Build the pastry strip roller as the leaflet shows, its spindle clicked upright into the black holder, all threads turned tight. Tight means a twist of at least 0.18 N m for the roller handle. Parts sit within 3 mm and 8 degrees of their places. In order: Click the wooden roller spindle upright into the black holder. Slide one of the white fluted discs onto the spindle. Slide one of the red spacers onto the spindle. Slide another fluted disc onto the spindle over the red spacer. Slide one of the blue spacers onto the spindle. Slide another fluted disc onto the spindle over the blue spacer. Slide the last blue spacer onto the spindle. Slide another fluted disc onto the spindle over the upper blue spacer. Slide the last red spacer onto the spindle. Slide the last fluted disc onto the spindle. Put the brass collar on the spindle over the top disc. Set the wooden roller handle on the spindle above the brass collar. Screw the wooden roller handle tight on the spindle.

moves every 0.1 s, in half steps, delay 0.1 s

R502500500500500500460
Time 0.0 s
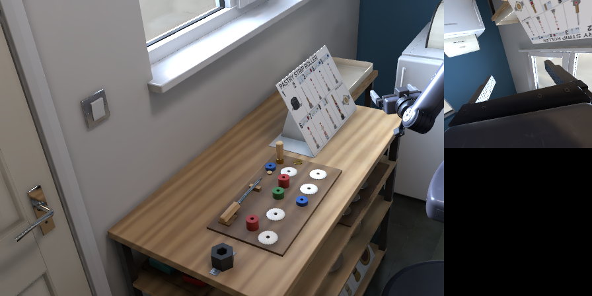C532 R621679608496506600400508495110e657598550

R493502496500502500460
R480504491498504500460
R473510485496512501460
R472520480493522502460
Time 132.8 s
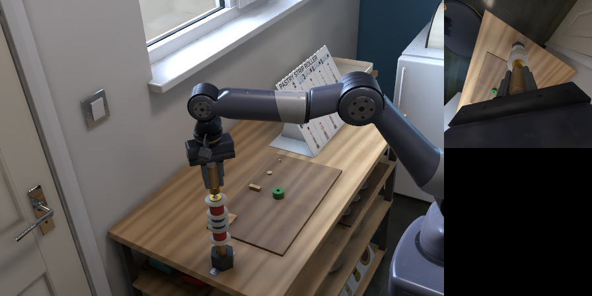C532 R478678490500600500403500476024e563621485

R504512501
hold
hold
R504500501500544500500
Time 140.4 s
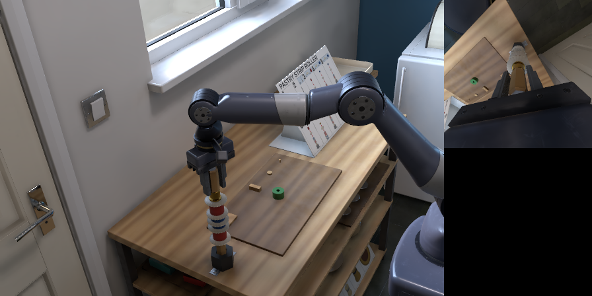C532 R478682491500600500424500435037e563621485

R502498500
R504498501500500500463
hold
hold
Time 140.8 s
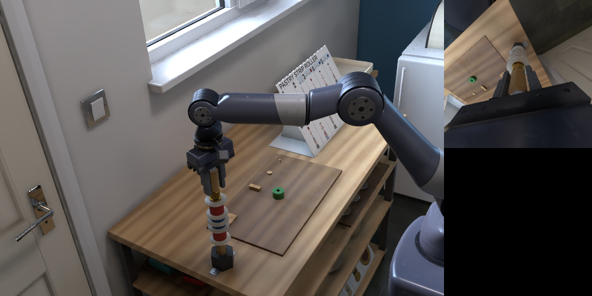C532 R478682490500600500425500434030e563621485

hold
hold
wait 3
R504498501500544500500
R504498501500590500500
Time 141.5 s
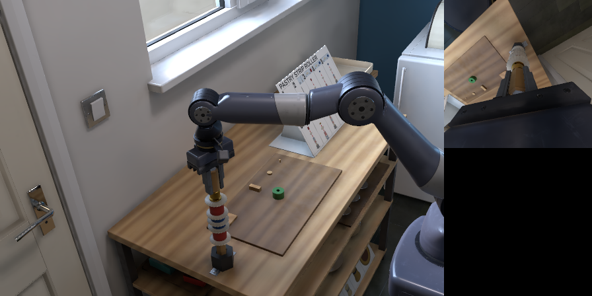C532 R478682490500600500425500434024e563621485

R504498501500606500500
R503498503500606500500
R503498503500606500500
R506498501502608500500
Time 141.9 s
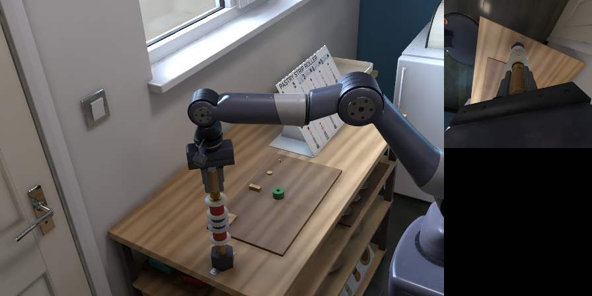C532 R478682490500600500400500501024e563622485

R506498501502606500500
R506498501500606500500
R506498501502606500500
R508498502502602500500
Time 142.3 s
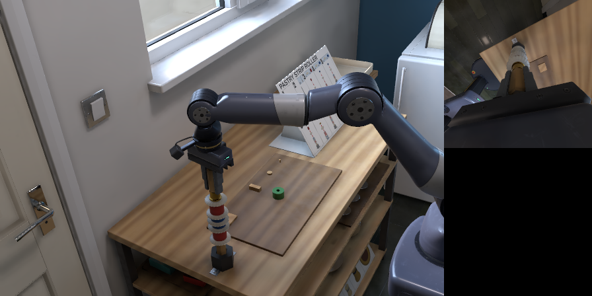C532 R478682490500600500432500573024e562622485

R508498502502578500500
R508498500502550500500
R508498500502536500500
R508498500502536500500
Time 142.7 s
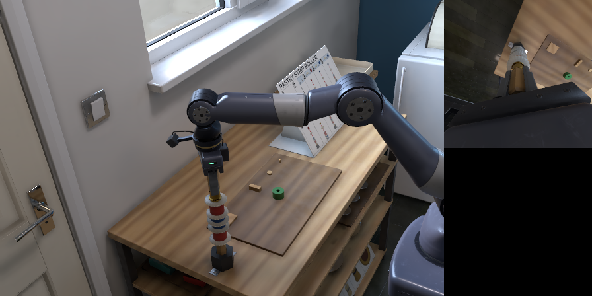C532 R477682491500600500484500599024e562622485

R508498500502536500500
R508498500502536500500
R508498500502534500500
R508498500502534500500
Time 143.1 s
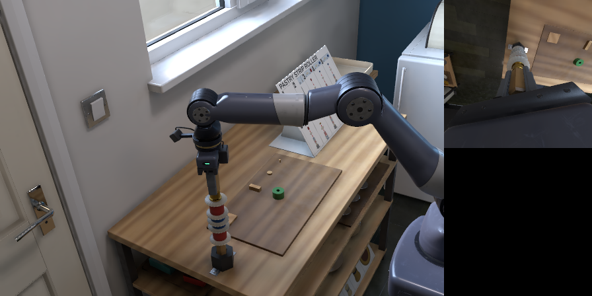C532 R477682491500600500511500599024e562622485

R508498500502534500500
R509498498502536500500
R509498498502534500500
R509498498502538500500
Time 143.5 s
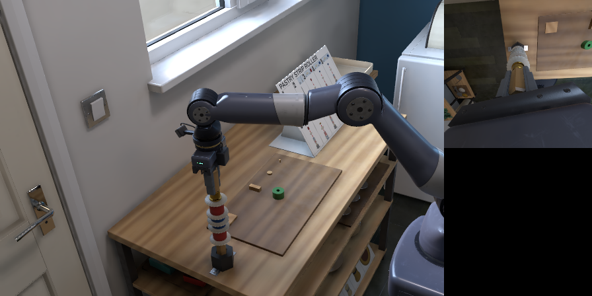C532 R477682491500600499537500593024e562622485

R509498498502564500500
R509498498502592500500
R507498498502604500500
R507498498502604500500
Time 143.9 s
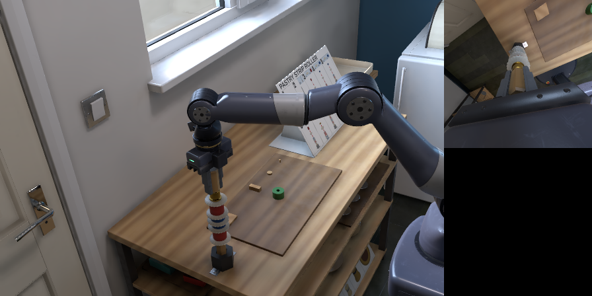C532 R478682491500600499577500564024e563622485

R507498498502606500500
R507498498502606500500
R505498497502606500500
R505498497502608500500
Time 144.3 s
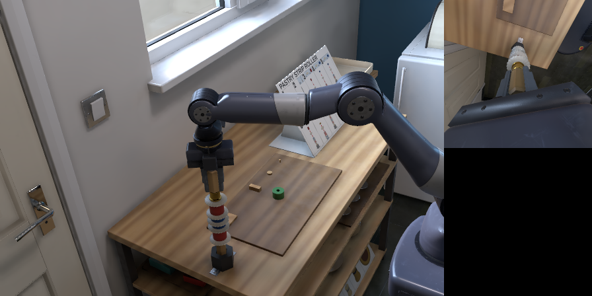C532 R478682491500600499600500501024e563621485

R505498497502608500500
R505498497502606500500
R503498497502606500500
R502498499502600500500
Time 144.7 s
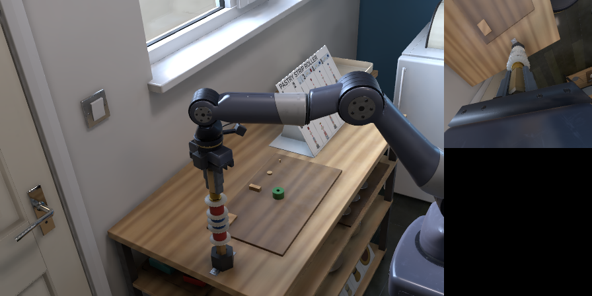C532 R478682491500600499562500422024e563621485

R502498499502560500500
R502498499502522500500
hold
hold
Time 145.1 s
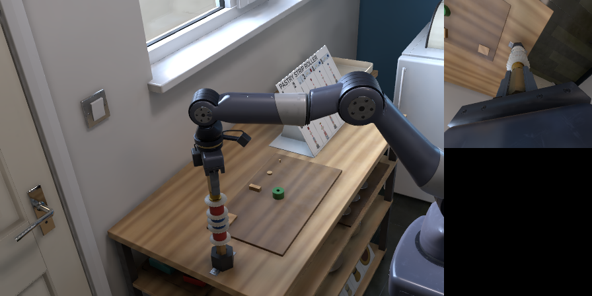C532 R478682491500600500518500402024e563621485

R502498499502498500513
hold
hold
hold
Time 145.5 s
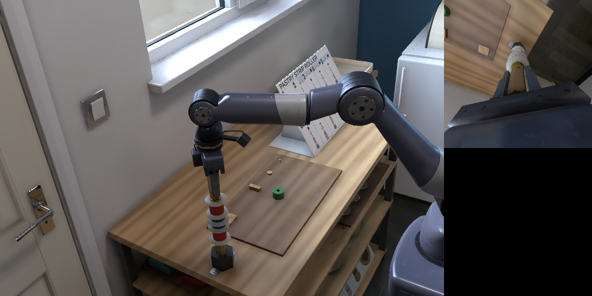C532 R478682490500600500519500402032e563621484

R504498501500492500500
R504498501500456500500
R503498503500416500500
R501498502500398498500
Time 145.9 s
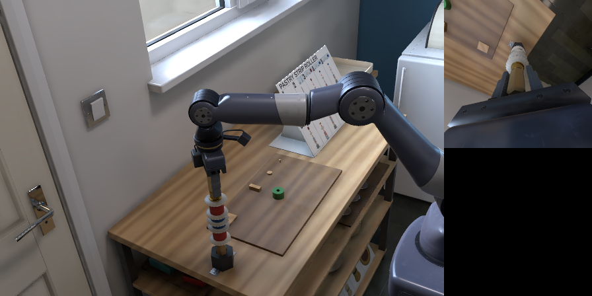C532 R478682490500600500533500406037e563621484

R502498500500396498500
R504498499500394500500
R504496501500394500500
R504498501500394500500
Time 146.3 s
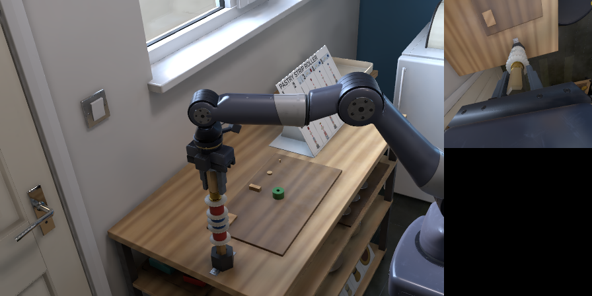C532 R478682490500600500590500457037e563621484

R502500500500394500500
R502498500500396500500
R504498501500394498500
R504498501500396498500
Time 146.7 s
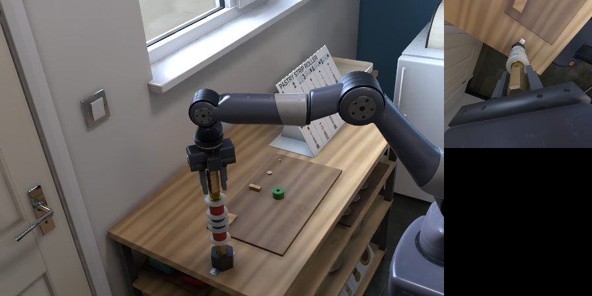C532 R478682490500600500594500535037e563621484

R502498500500396500500
R502498500500392500500
R503496503500394498500
R504498501500394498500
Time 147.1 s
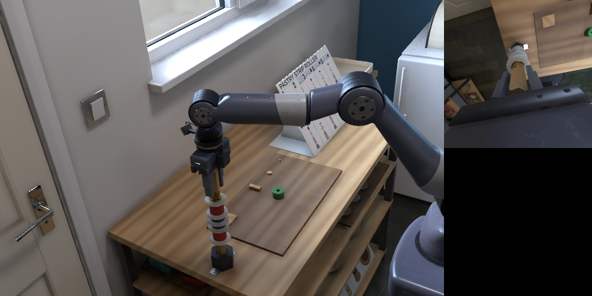C532 R478682490500600500540500592037e563621484

R504498501500394500500
R504498501500394500500
R504498501500396500500
R502498500500394498500
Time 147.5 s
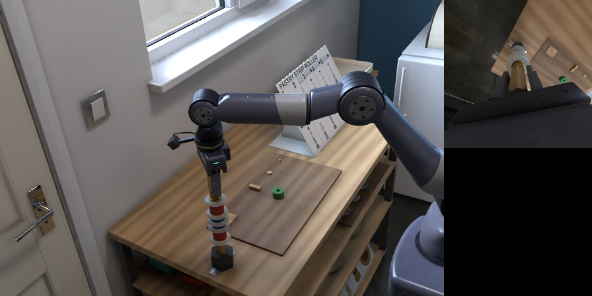C532 R478682491500600500461500592037e563621484

R502498500500394498500
R502498500500394500500
R504498501500394500500
R504498501500392500500
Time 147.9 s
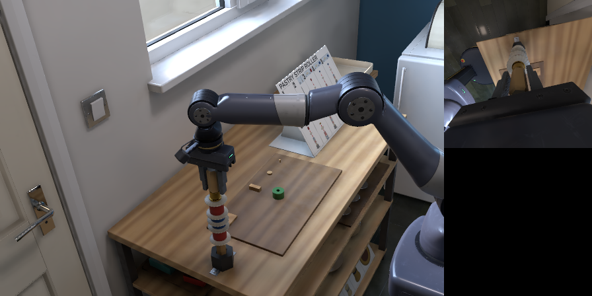C532 R478682490500600500407500537037e563622484

R502498500500394500500
R502496500500394500500
R504498501500402500500
R504498501500438500500
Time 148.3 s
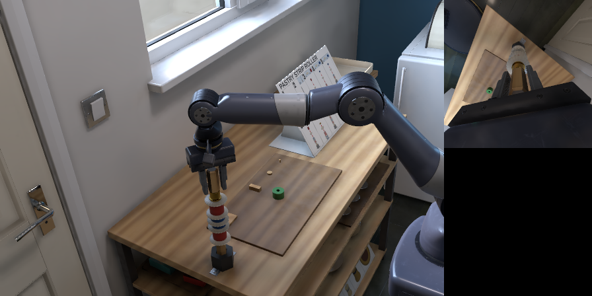C532 R478682491500600500409500458037e563621484

R504498501500478500500
hold
R502498500500502500463
hold
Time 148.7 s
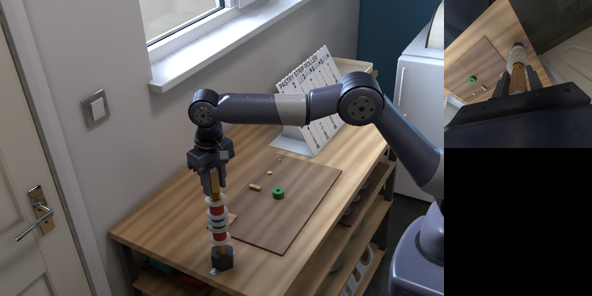C532 R478682491500600500425500434037e563621484

hold
hold
hold
hold
R504498501500544500500
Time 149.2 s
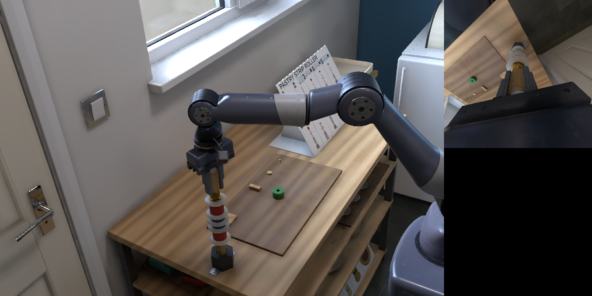C532 R478682490500600500424500435024e563622484

R504498501500588500500
R503498503500604500500
R503498503500606502500
R504498501500606502500
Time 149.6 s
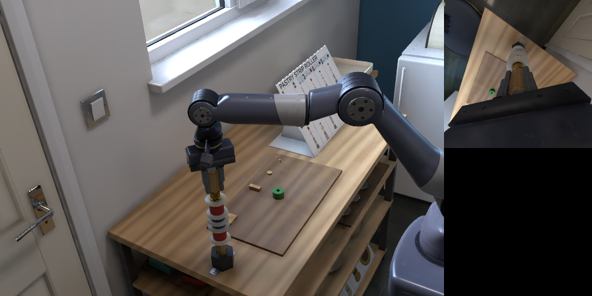C532 R478682490500600500402500482024e563622485

R506498501500600500500
R506498501500574500500
R506498501502550500500
R506498501502538500500
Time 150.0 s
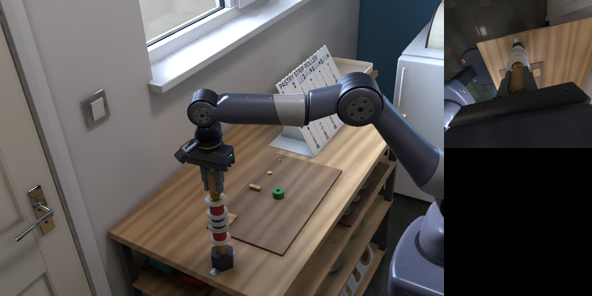C532 R478682490500600500414500550024e563622485

R506498501500534500500
R506498501502534500500
R506498501502536500500
R506498501500536500500
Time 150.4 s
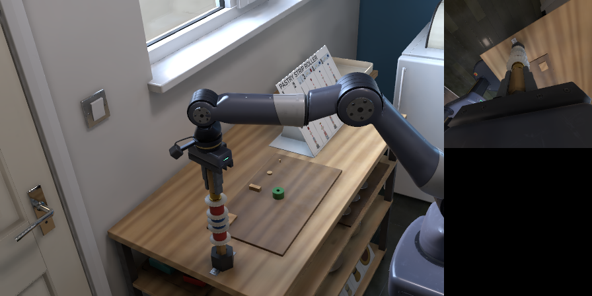C532 R478682490500600500431500572024e562622485

R508498502502534500500
R508498502502534500500
R508498502502534500500
R508498502502534500500
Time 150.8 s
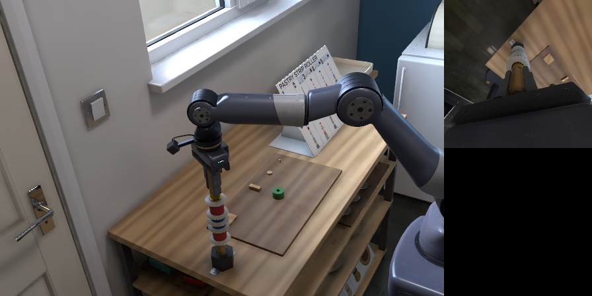C532 R478682491500600500453500588024e562622485

R508498502502540500500
R508498502502564500500
R508498500501586502500
R508498500502574500500
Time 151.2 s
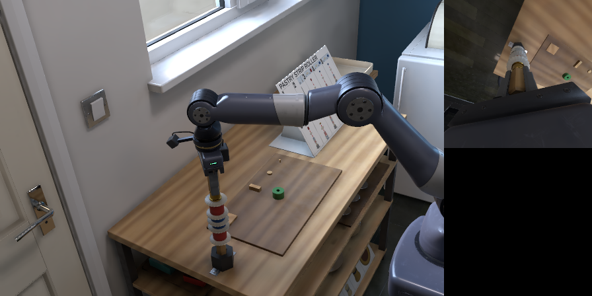C532 R478682491500600500487500599024e562622485

R508498500502550500500
R508498500502538500500
R508498500502534500500
R506498500502534500500
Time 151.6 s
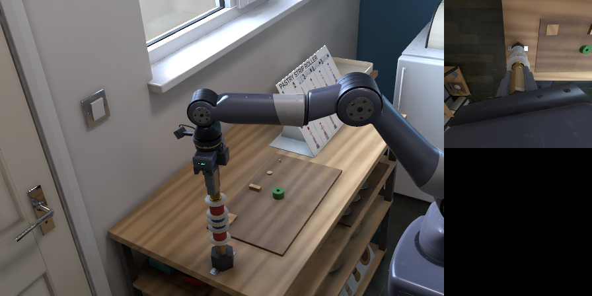C532 R478682491500600499531500595024e562622485

R506498500502540500500
R506498500502564500500
R506498500502590500500
R506498500502602500500
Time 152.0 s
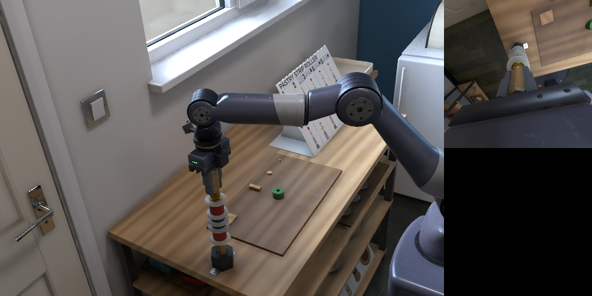C532 R478682491500600499556500583024e562622485

R507498498502606500500
R507498498502606500500
R507498498502606500500
R505498497502604500500
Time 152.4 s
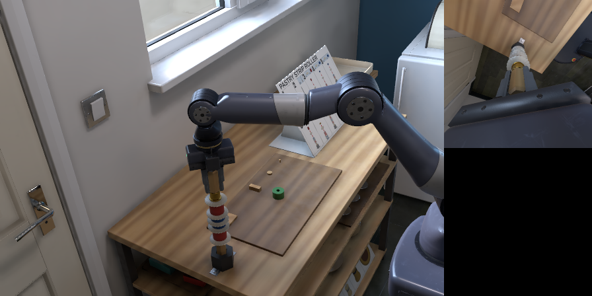C532 R478682491500600499600500510024e563622485

R505498497502606500500
R504498499502604500500
R504498499502606500500
R504498499502606500500
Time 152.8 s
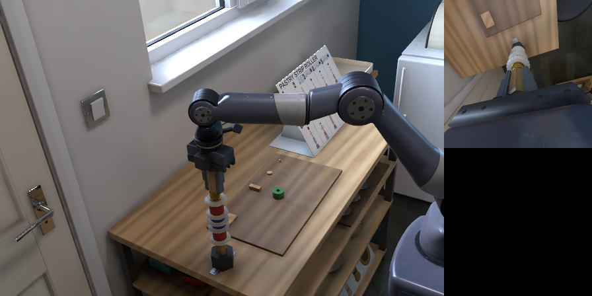C532 R478682491500600499576500435024e563621485

R504498499502600500500
R502498499502560500500
hold
hold
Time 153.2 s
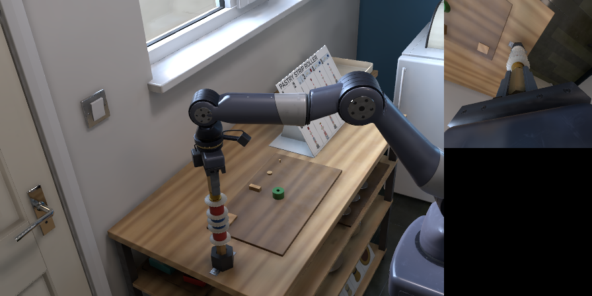C532 R478682491500600500520500402024e563621485

R504498501502500500500
hold
R502498500502500500513
hold
hold
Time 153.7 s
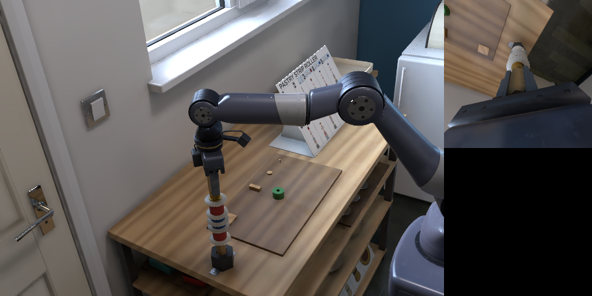C532 R478682491500600500519500402030e563621485

R504498501
R504498501500492500500
R504498501500454500500
R504498501500416498500
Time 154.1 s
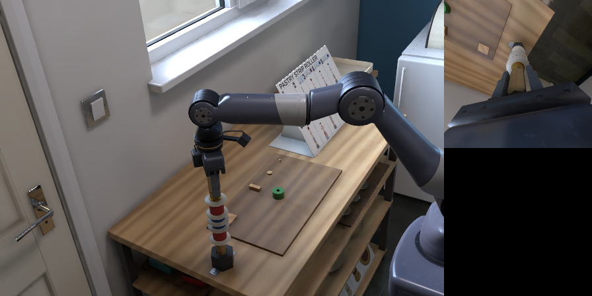C532 R478682491500600500526500404037e563621484

R502496500500400498500
R502498500500396500500
R504498501500394500500
R504498501500394500500
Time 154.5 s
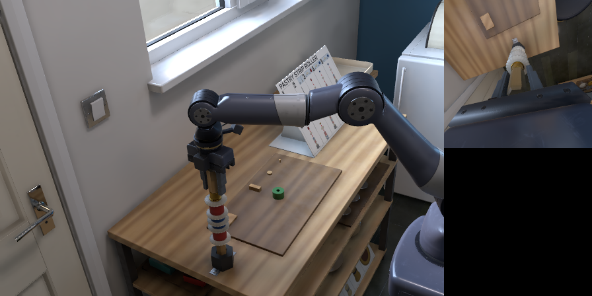C532 R478682491500600500580500440037e563622484

R502498500500394500500
R504498501500394500500
R504498501500396498500
R504498501500394498500
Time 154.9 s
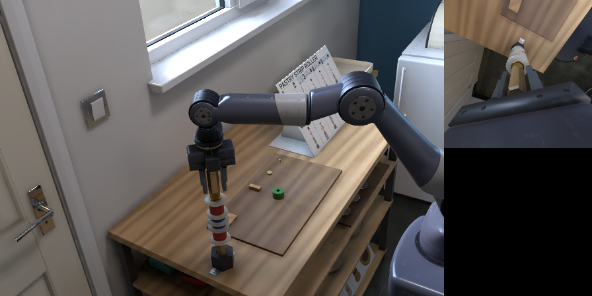C532 R478682491500600500597500525037e563621484

R502498500500392500500
R502498500500394500500
R504498501500394498500
R504498501500394498500
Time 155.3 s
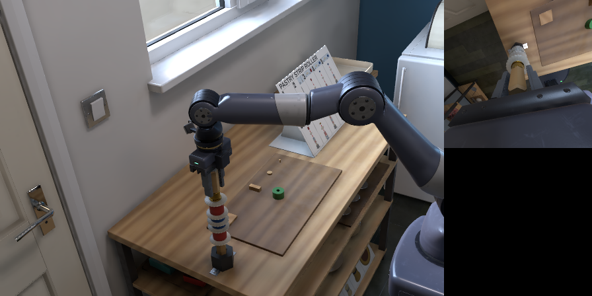C532 R478682491500600500548500588037e563621484

R504498501500394500500
R502498500500394500500
R502498500500394500500
R502498500500392498500
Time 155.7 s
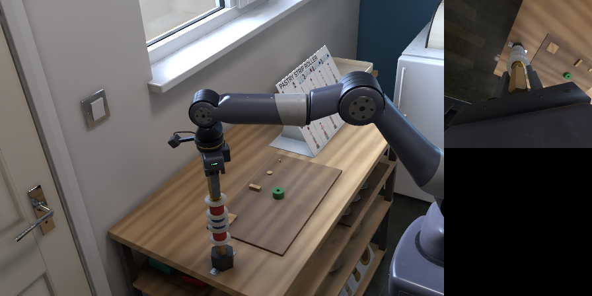C532 R478682491500600500471500596037e563621484

R503498503500394498500
R504498501500394500500
R504498501500392500500
R504496501500392500500
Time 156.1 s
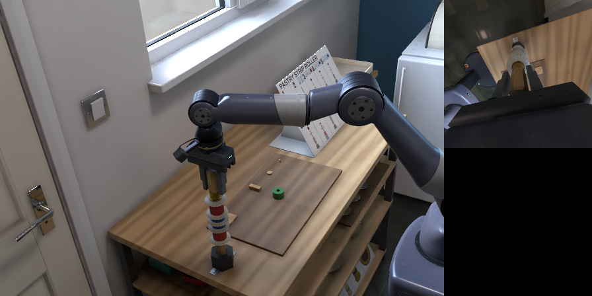C532 R478682491500600500410500544037e563621485

R502498500500396500500
R502498500500394500500
R504498501500394498500
R504498501500402500500
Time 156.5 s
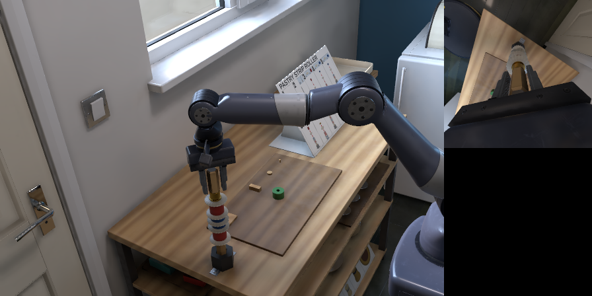C532 R478682491500600500406500466037e563621485

R502498500500440500500
R504498501500478500500
hold
R502498500500502502463
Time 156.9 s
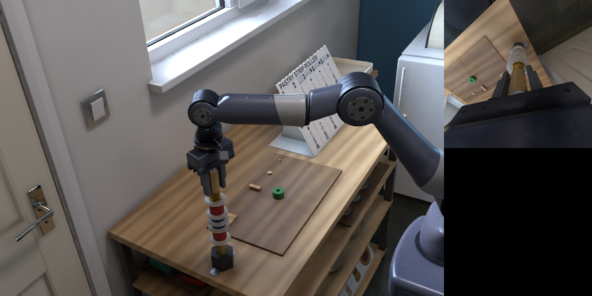C532 R478682491500600500425500434037e563622485

hold
R504498501500500500500
hold
hold
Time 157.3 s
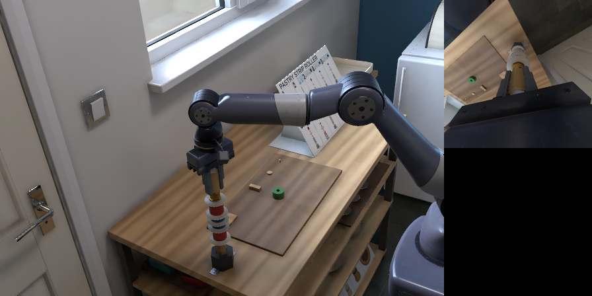C532 R478682491500600500425500434024e563621485

hold
R504498501500546500500
R504498501500592500500
R504498501500606500500
R504498501500608500500
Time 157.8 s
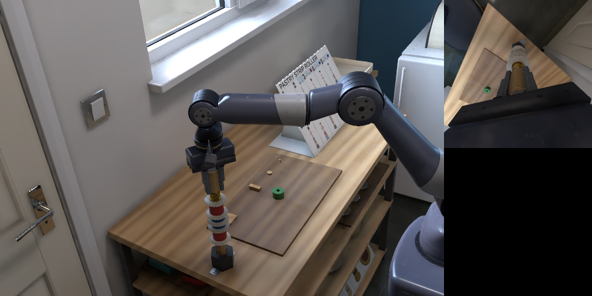C532 R478682490500600500407500463024e563621484

R504498501500606500500
R506498501500606500500
R506498501500608502500
R506498501500608502500
